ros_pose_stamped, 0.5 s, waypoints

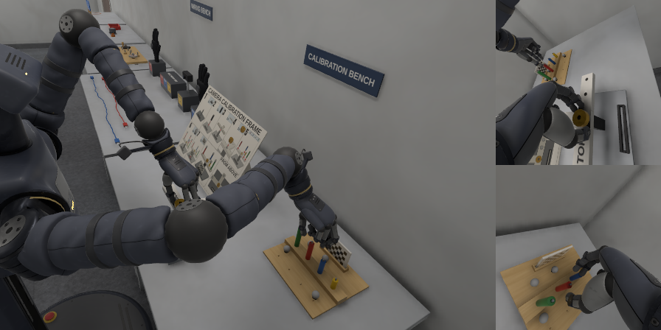R 650 -361 107, 0 0 -100, 50 -86 0, 40, tips 15 20 124, 24 75 126, 6 75 126, -10 40 66, -22 39 60. L 380 -113 120, -1 1 -100, -49 87 1, 35, tips 15 -21 124, 24 -72 125, 6 -72 125, -10 -40 66, -21 -39 59. Base. Camera 192 -737 683, 44 70 -55, 87 -49 8
right_pose: {position: {x: 0.6501, y: -0.3606, z: 0.1070}, orientation: {x: -0.965, y: -0.261, z: 0.000, w: 0.003}}
right_gripper: {position: 0.0401}
right_thumb: {thumb_x: 0.0155, thumb_y: 0.0195, thumb_z: 0.1244}
right_index: {index_x: 0.0238, index_y: 0.0747, index_z: 0.1259}
right_middle: {middle_x: 0.0062, middle_y: 0.0745, middle_z: 0.1256}
right_ring: {ring_x: -0.0100, ring_y: 0.0402, ring_z: 0.0659}
right_little: {little_x: -0.0217, little_y: 0.0391, little_z: 0.0595}
left_pose: {position: {x: 0.3802, y: -0.1126, z: 0.1199}, orientation: {x: 0.255, y: -0.967, z: -0.004, w: 0.002}}
left_gripper: {position: 0.0353}
left_thumb: {thumb_x: 0.0152, thumb_y: -0.0215, thumb_z: 0.1240}
left_index: {index_x: 0.0241, index_y: -0.0719, index_z: 0.1251}
left_middle: {middle_x: 0.0057, middle_y: -0.0717, middle_z: 0.1255}
left_ring: {ring_x: -0.0096, ring_y: -0.0401, ring_z: 0.0657}
left_little: {little_x: -0.0212, little_y: -0.0390, little_z: 0.0593}
base: {forward: 0.0000, left: 0.0000, turn_left: 0.000}

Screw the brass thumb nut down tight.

right_pose: {position: {x: 0.6501, y: -0.3604, z: 0.1072}, orientation: {x: -0.965, y: -0.261, z: -0.001, w: 0.003}}
right_gripper: {position: 0.0405}
right_thumb: {thumb_x: 0.0154, thumb_y: 0.0197, thumb_z: 0.1243}
right_index: {index_x: 0.0237, index_y: 0.0748, index_z: 0.1259}
right_middle: {middle_x: 0.0061, middle_y: 0.0747, middle_z: 0.1256}
right_ring: {ring_x: -0.0101, ring_y: 0.0392, ring_z: 0.0650}
right_little: {little_x: -0.0215, little_y: 0.0392, little_z: 0.0596}
left_pose: {position: {x: 0.3822, y: -0.1123, z: 0.1216}, orientation: {x: 0.514, y: -0.858, z: -0.001, w: 0.000}}
left_thumb: {thumb_x: 0.0153, thumb_y: -0.0213, thumb_z: 0.1240}
left_ring: {ring_x: -0.0096, ring_y: -0.0402, ring_z: 0.0654}
left_little: {little_x: -0.0216, little_y: -0.0388, little_z: 0.0586}
base: {forward: -0.0001, left: 0.0000, turn_left: 0.000}
